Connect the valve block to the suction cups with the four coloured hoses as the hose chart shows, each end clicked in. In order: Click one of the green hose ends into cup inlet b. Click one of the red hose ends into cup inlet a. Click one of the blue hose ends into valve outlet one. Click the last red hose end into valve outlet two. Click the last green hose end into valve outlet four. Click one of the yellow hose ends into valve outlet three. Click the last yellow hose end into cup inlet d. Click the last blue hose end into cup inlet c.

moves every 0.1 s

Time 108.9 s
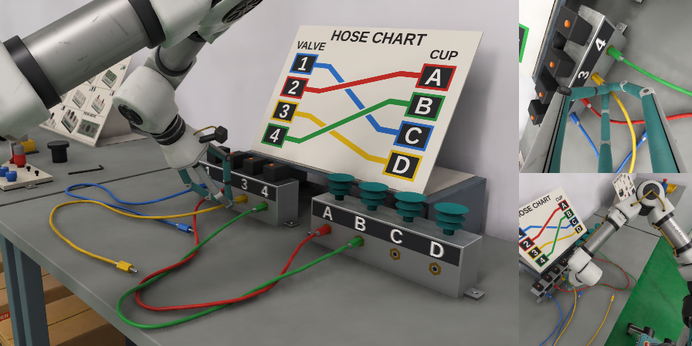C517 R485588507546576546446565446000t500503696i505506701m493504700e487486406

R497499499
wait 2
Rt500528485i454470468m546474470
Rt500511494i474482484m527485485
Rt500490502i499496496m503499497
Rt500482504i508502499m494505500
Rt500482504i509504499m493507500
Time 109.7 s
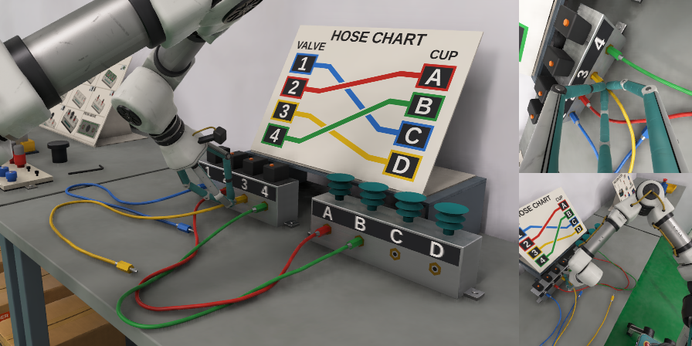C517 R485588507546576546446565446008t500489699i509505699m491504699e487485406

Rm493507501
Rt500498500i503502500m497503500
Rm500499500
Rm501499500
Rt500501500i499500500
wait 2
R494489496500506499500e493491504
R489479492500512499500
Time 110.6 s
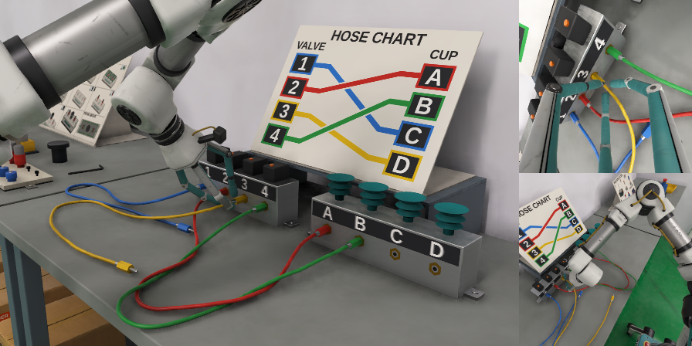C517 R485587506546576546446565447019t500484700i514508699m486508700e487485406

R478469483500521499500
R469467473500526500500
R460470463500530500500e469474520
R454475456500532500500e466474522
R451482451499533500500e465478525
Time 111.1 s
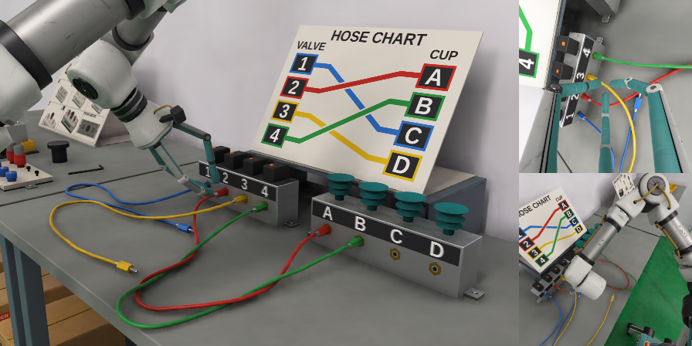C517 R474576495559576529432565468019t500484700i514508699m486508700e476475413

R449489449499533500500e465483527
R449497447499533499500
R449503447499533499500
R450510448499533500500
R452516450499533500500
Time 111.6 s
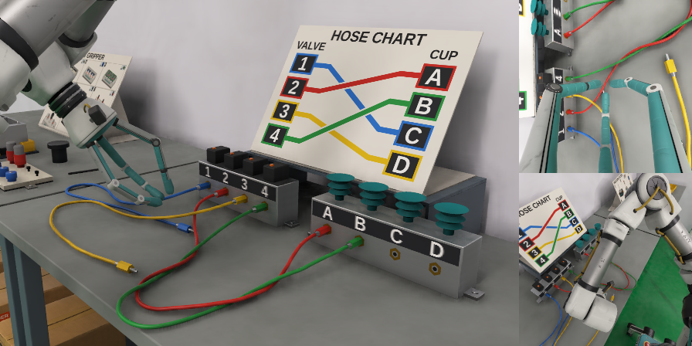C517 R455575473566575501425566500019t500484700i514508699m486508700e463470424

R457523455499533500500
R463527462499532500500e483517532
R472527472499529500500e489520528
R480524480500524500500
R488517488500516500500
